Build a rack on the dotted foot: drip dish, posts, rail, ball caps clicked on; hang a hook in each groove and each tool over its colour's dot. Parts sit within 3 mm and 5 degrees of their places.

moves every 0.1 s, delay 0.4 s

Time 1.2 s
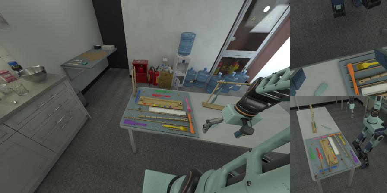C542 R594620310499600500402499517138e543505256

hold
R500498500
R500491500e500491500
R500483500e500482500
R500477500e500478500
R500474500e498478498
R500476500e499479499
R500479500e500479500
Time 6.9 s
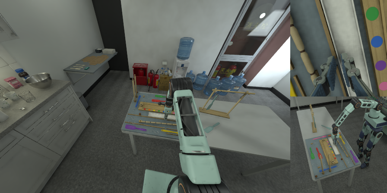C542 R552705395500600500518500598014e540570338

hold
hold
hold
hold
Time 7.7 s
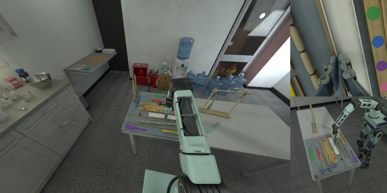C542 R552705395499600500518500598002e541570338

R491475511
R482477520
R474481531
R471485538
R477496542
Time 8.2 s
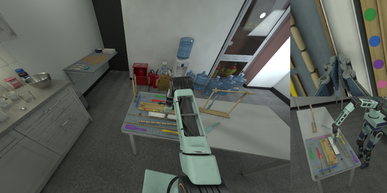C542 R551701395499600500518500598002e540567337

R488509542
R498514533
R503512523
R503507512
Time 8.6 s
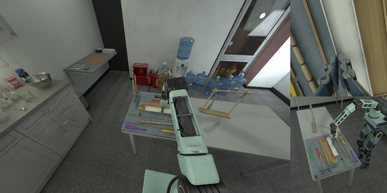C542 R541693408500600499518501598002e534571338

R501503504
hold
hold
hold
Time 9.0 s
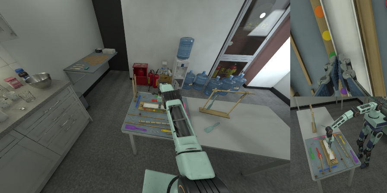C542 R538697422499600499518501598002e535593342

hold
hold
R501500499 B501501500
R501500498 B502501500
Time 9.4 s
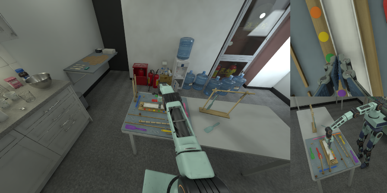C542 R538698423499600500518500598002e536595342

R501500497 B503502500
R501499496 B503502500
R502499495 B504503500
R502499495 B505503500
R503500494 B506503500
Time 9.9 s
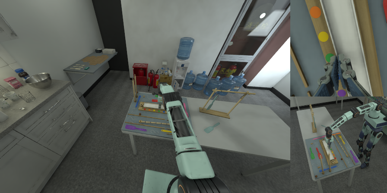C542 R539698422499600500518500598002e536594342

R503500494 B506504500
R503499493 B507505500
R503500491 B507505500
R504500491 B508505500
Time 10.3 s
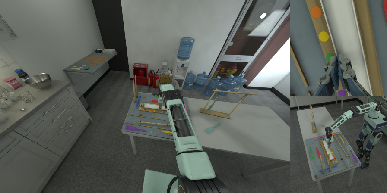C542 R540698420499600500518500598002e536590341

R504500490 B509505500
R504499490 B510506500
R504500489 B510507500
R505499488 B511507500
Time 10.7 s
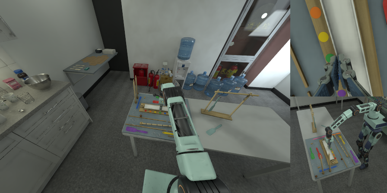C542 R541698416499600500518500598002e536584341

R505499487 B511507500
R506500487 B511507500
R505500486 B512508500
R505499487 B513508500
